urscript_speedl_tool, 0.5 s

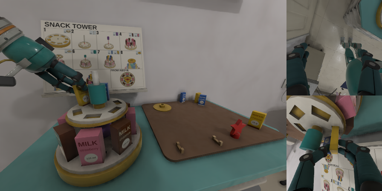R -195 68 289, 41 73 55, -89 19 41, 13, tips 0 -15 145, 12 16 146, -12 15 147. L -384 -59 -111, 0 100 0, 82 0 57, 126, tips 0 75 145, 12 -74 147, -12 -74 147. Base. Head -35 18. Camera 264, 0 31 95, 100 0 0

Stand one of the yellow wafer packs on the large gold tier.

speedl(in_tool([0.004, -0.007, 0.016, -0.09, 0.06, 0.06]), a=5) # right
rq_move(255) # right
set_thumb([0.000, 0.000, 0.000]) # right
set_index([0.000, 0.000, 0.000]) # right
set_middle([0.000, 0.000, 0.000]) # right
speedl(in_tool([0.000, 0.000, 0.000, 0.00, 0.00, 0.00]), a=5) # left
rq_move(0) # left
set_thumb([0.000, 0.000, 0.000]) # left
set_index([0.000, 0.000, 0.000]) # left
set_middle([0.000, 0.000, 0.000]) # left
set_base([0.000, 0.000, 0.000])
set_head([0.00, 0.00])
